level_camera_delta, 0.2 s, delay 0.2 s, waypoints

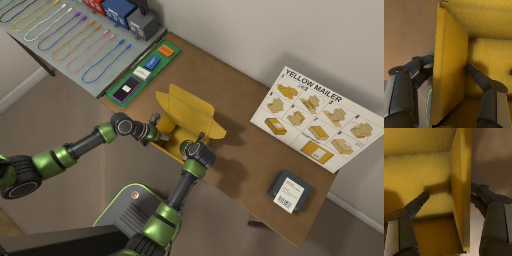R 4 933 252, 18 98 12, 84 -9 -54, 72, tips 0 -45 146, 12 44 147, -12 44 147. L -157 923 361, 23 89 40, 84 3 -55, 56, tips 0 42 146, 12 -35 147, -12 -27 147. Base. Camera 1757, -1 93 38, 100 2 0

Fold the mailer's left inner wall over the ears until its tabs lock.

R500507499498500497507t500494500i500500500m500500500 L493506506500499502495t500499499i500500499m500508500 B500500500
